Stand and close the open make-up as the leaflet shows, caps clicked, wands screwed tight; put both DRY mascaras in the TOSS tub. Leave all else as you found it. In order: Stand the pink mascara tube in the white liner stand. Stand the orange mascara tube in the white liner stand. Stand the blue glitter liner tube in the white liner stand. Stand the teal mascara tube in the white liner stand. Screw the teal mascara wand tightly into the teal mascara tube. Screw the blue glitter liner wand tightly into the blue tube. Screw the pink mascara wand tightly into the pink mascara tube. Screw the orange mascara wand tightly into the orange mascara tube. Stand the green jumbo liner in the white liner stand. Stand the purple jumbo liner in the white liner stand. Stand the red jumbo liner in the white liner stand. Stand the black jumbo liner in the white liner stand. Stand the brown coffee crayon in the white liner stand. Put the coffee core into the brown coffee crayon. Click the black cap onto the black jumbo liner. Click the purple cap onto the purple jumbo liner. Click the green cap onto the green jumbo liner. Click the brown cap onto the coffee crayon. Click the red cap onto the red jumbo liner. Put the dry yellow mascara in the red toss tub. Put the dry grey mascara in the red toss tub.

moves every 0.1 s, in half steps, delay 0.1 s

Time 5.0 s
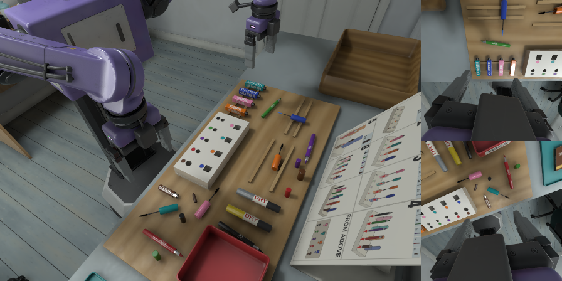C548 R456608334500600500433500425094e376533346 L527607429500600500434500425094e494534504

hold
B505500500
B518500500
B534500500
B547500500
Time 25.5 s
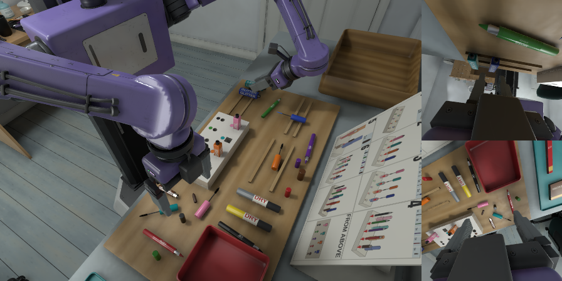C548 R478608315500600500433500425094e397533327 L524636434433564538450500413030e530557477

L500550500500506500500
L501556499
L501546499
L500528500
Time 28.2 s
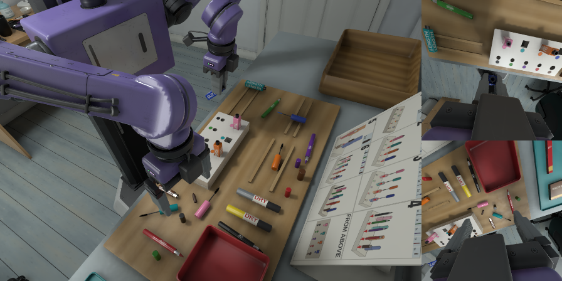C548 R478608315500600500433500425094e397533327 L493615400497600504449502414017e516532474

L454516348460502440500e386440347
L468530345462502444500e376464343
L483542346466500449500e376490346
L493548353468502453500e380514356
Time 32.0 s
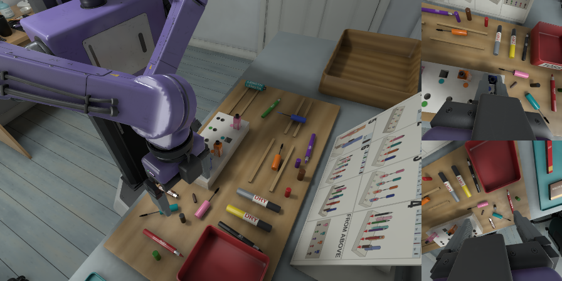C548 R478608315500600500433500425094e397533327 L486633351555577467450499413017e492537421

L501502501500500500513
hold
hold
hold
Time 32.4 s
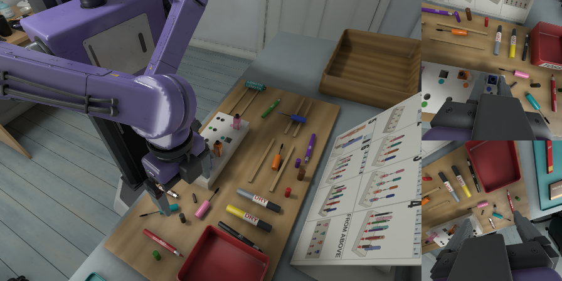C548 R478608315500600500433500425094e397533327 L486633351555577467450499413030e492537421

hold
hold
L490472504
L486446514501500501500
L501432545509500514500e540462565
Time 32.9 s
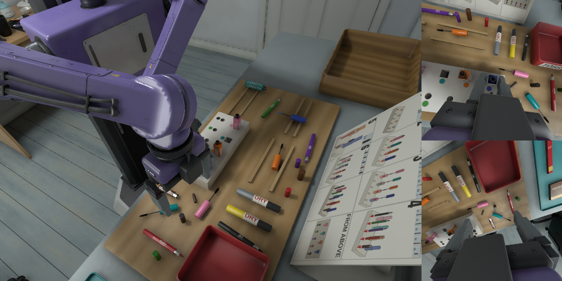C548 R478608315500600500433500425094e397533327 L485630351555577467450499413030e492535423

L525438581519500529500e585472603
L551452612527500545500e621492637
L565464628532500553500e628514658
L571476637534500557500e620536667
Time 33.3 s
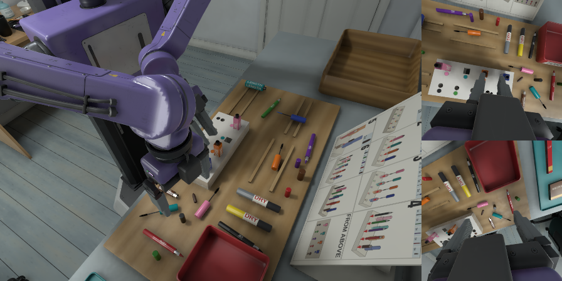C548 R477608315500600500433500425094e397533327 L489621364542587475450500413030e502531436

L571486640537500560500e602552666
L570498641536500561500e582566655
L572508642537500563500e562572641
L572516642538500561500e546574626
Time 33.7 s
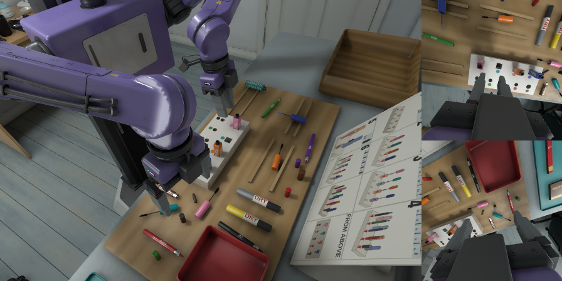C548 R477608315500600500433500425094e397533327 L501619386511599493450499413030e520538463

L572518642538500561500e530570611
L572522642537500560500e518564594
L570528641537500560500e510554573
L570538638535500559500e508552555
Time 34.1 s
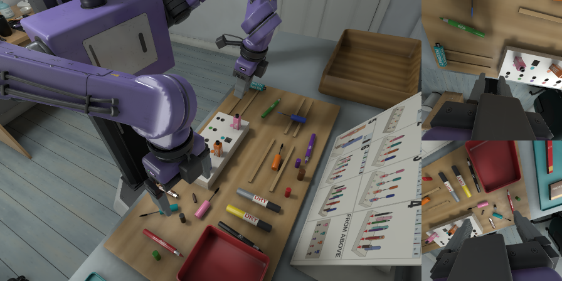C548 R478608315500600500433500425094e397533327 L512622409477597512450499413030e526550483

L568546634537502557500e509548534
L570554630535502556500
L567556624532502553500
L556550606529500545500
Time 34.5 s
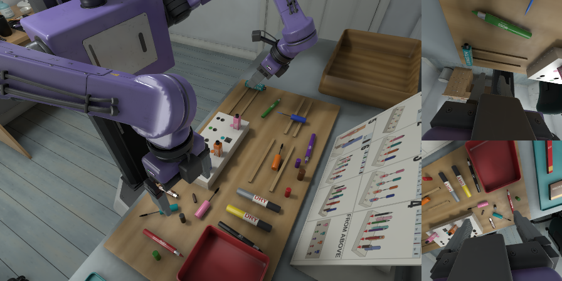C548 R478608315500600500433500425094e397533327 L525630433445578531450499413030e528560491

L545538584522500535500
L527524553516500521500
L515512528
hold
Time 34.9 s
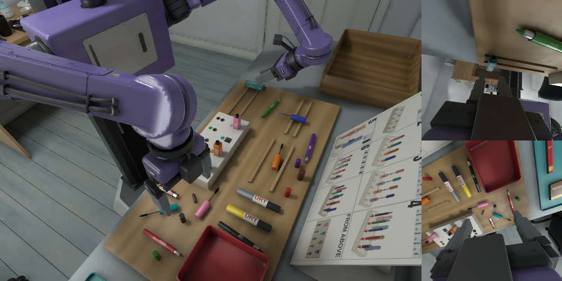C548 R478608315500600500433500425094e397533327 L530635444434565537451499413030e529562489

hold
hold
L500522500e504516498
L500542497500502500500e508526488
L500556497e510534487
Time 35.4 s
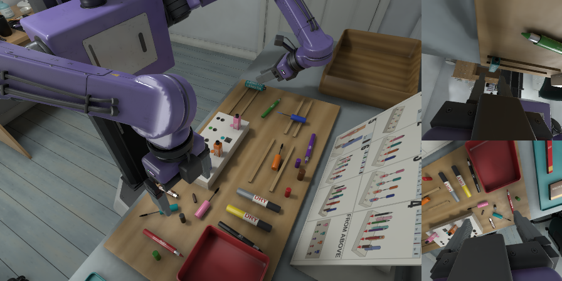C548 R478608315500600500433500425094e397533327 L531637444434564538450500413030e530564487

L501556499
L500538500
L500520500
hold
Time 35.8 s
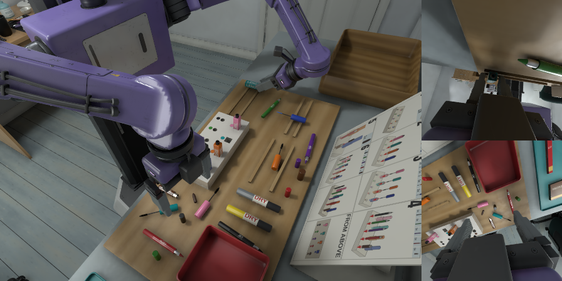C548 R478608315500600500433500425094e397533327 L531644444434564539450500414030e531567485

hold
hold
L500500500500500500470
hold
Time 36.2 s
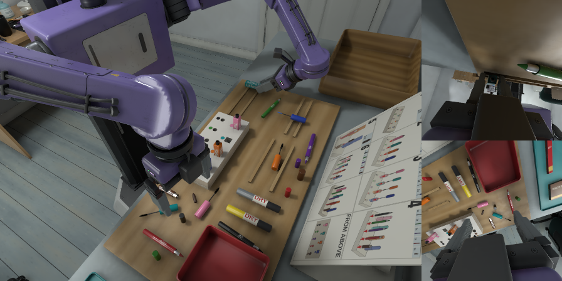C548 R478608315500600500433500425094e397533327 L531645444434564539450500414029e531567485

hold
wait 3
L499470499499500499500
L496440493497500497500
L490404482493500490500
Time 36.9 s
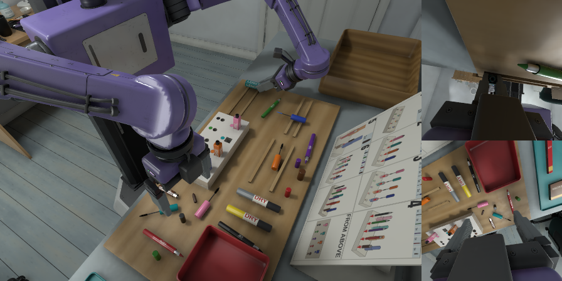C548 R478608315500600500433500425094e397533327 L531643444434565539450500414017e530565487

L482382469490500482500e478446537
L478368457487500476500e473442540
L475364451484500471500e471442533
L470368441481500468500e471442525
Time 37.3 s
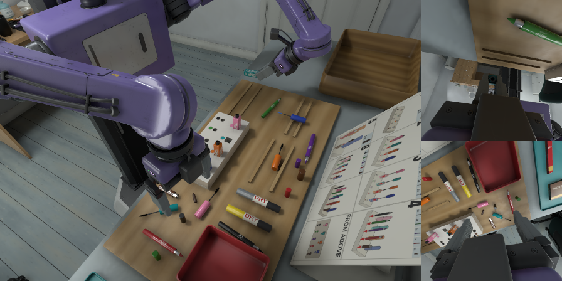C548 R478608315500600500433500425094e397533327 L529627440440572535450500414017e527559491

L464380430476500461500e472446518
L455410408469500448500e479456508
L448442387462500436500e484464496
L442472370456500428500e490466482
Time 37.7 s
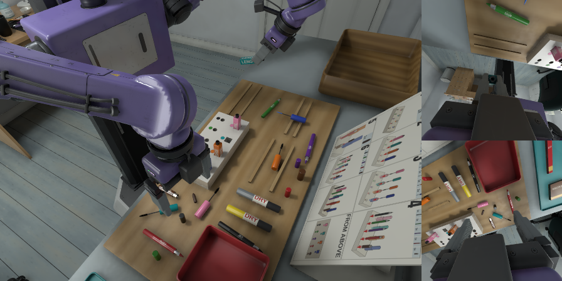C548 R478608315500600500433500425094e397533327 L523606427462590523449501414017e522548494

L438490362451500423500e491462463
L437498357450500422500e487450444
L437506357448500421500e481440421
L439524364450502425500e475436396
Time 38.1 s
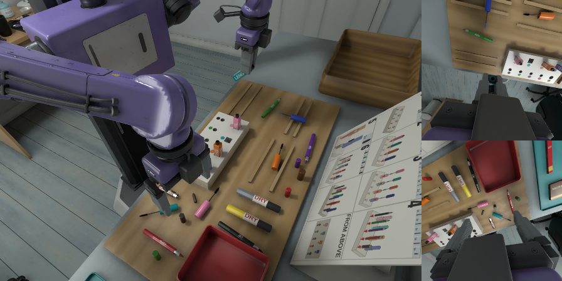C548 R478608315500600500433500425094e397533327 L514604407499600503450502413017e521543489

L442550373453502430500e467440372
L448578390460504440500e462454354
L454596406466504451500e458472341
L461594430472504463500e460490357
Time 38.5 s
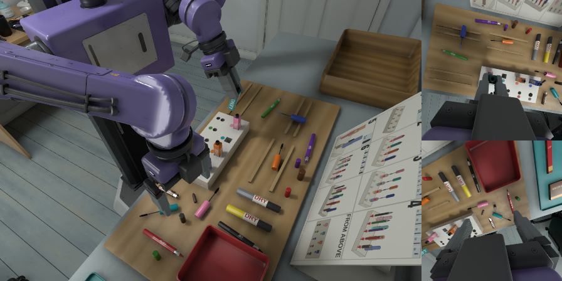C548 R477608315500600500433500425094e397533327 L506611386539590480451502413017e516532469

L470576450479504472500e463502382
L481548471
L491524486494502492500
hold
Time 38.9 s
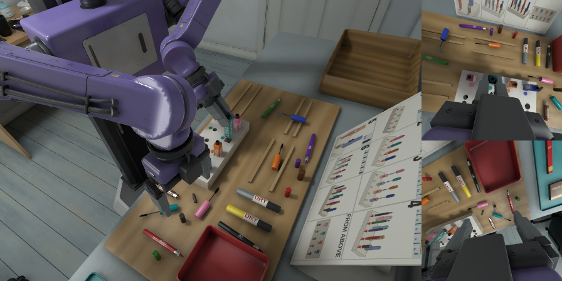C548 R478608315500600500433500425094e397533327 L500624376555577468450500414017e510531447

L500504500
L500502500
hold
L500502500499500501500
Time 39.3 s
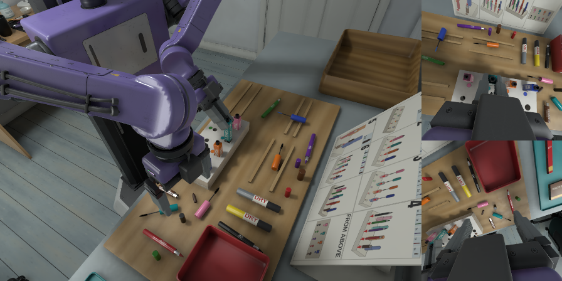C548 R478608315500600500433500425094e397533327 L500625376555577468450500414017e509531447

L500506500
L501510501497500500500
L501514501
L500514500
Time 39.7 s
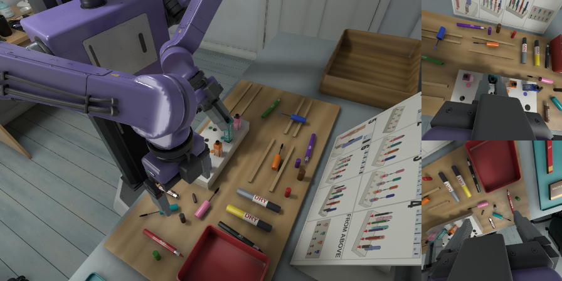C548 R478608315500600500433500425094e397533327 L500626376555577467450499414017e510532446

hold
hold
hold
hold
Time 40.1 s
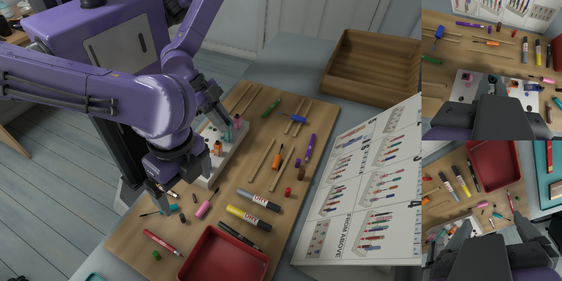C548 R478608315500600500433500425094e397533327 L500627376555576467449499414017e510532446

L500512500
L500524500
L500534500
L500534500
L500524500
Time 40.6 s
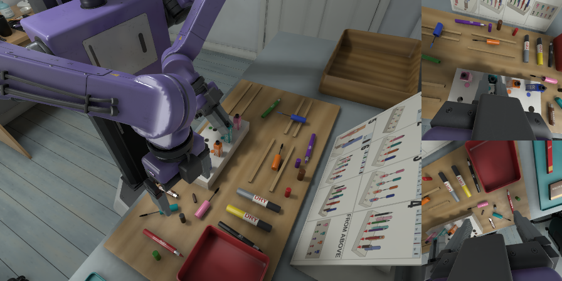C548 R478608315500600500433500425094e397533327 L500631376556576467450499414017e510534443

hold
hold
hold
L501502501500500500513
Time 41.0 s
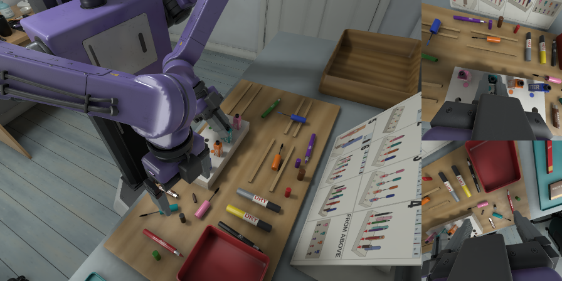C548 R477608315500600500433500425094e397533327 L500633376556576467450499414017e510535442

hold
hold
hold
hold
hold
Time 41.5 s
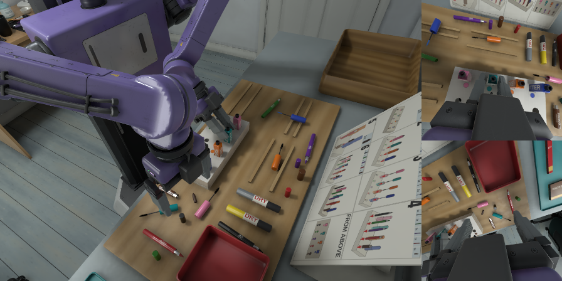C548 R478608315500600500433500425094e397533327 L500633376556576467450499414030e510535442

hold
R501500499499502499500
R504500496497506497500
R507500493496510493500
R512500490493514490500
R517500488491520486500
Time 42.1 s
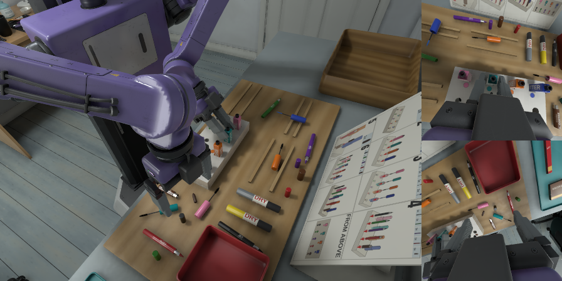C548 R478608314501600499431500427094e397533327 L500633376556576467450499414030e510535442

R522500485490526482500
R526498484488530478500e486504492
R532496484489534473500
R536492485492536468500
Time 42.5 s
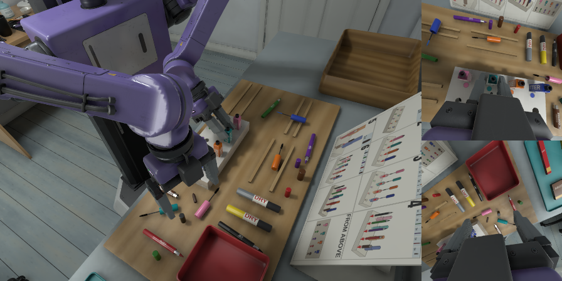C548 R482608312512599491421504439094e395533326 L500633376556576467450499414030e510535442

R542488488495540462500
R546482489497542456500
R551478496502544452500
R554470501506544448500
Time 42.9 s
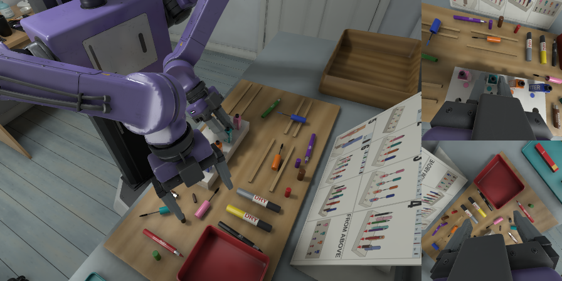C548 R488607310527595485412517455094e392533325 L500633376556576467450499414030e510535442

R557464510513544443500e473508488
R560454518520540439500
R561444525525536436500
R567428531526524429500
